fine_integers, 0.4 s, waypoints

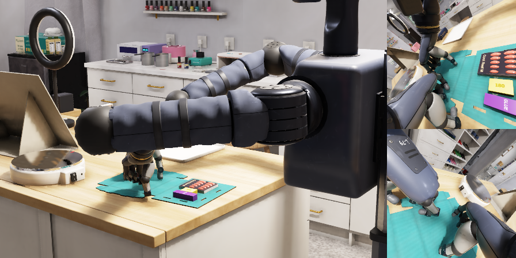R 619 -6 17, -1 -1 -100, 78 63 -1, 52, tips 15 1 125, 15 93 126, 6 44 74, -10 40 66, -21 39 60. L 540 75 6, 4 -3 -100, -75 66 -5, 27, tips 16 -18 106, 16 -76 107, 6 -44 74, -10 -40 66, -22 -39 60. Base. Camera -500 1237 538, 59 -78 -23, -80 -60 -2
61921,-631,1741,-13567,-28273,211,5229,1506,92,12471,1465,9269,12574,602,4372,7438,-960,4013,6605,-2087,3901,5993,53955,7464,604,-12916,28374,-737,2734,1583,-1781,10645,1615,-7637,10706,639,-4393,7431,-981,-4036,6578,-2151,-3881,5997,0,0,0

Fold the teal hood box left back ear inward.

61779,-681,-457,-13566,-28247,296,5280,1509,62,12468,1489,9355,12570,603,4377,7469,-963,4013,6673,-2068,3901,6009,53972,7481,622,-12922,28363,-732,2785,1575,-1778,10637,1600,-7640,10699,641,-4387,7420,-984,-4043,6571,-2117,-3954,5984,0,-1,12
